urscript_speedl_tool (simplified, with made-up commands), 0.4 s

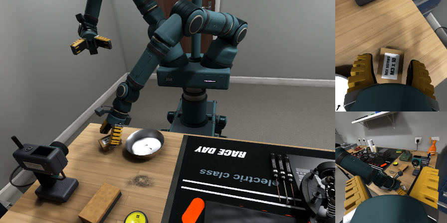R -297 180 723, 37 15 -91, -93 0 -38, 87. L -267 485 557, -48 80 -36, -59 0 80, 66. Camera 525, -4 56 83, 100 6 0

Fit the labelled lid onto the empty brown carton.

right: speedl(in_tool([0.000, 0.000, 0.000, 0.00, 0.00, 0.00]), a=5)
right: rq_move(1)
left: speedl(in_tool([0.034, 0.000, -0.178, 0.00, 0.00, 0.00]), a=5)
left: rq_move(2)
